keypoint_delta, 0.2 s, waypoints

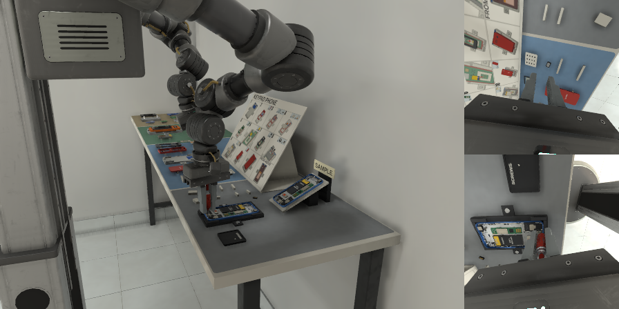R -65 387 814, 0 100 0, -85 0 -53, 15. L -95 297 1141, 32 94 15, -90 35 -26, 22. Base. Camera 430, 0 29 96, 100 0 0

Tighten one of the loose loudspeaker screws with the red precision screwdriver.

R500500500479500501521500500 L500500500 B500500500
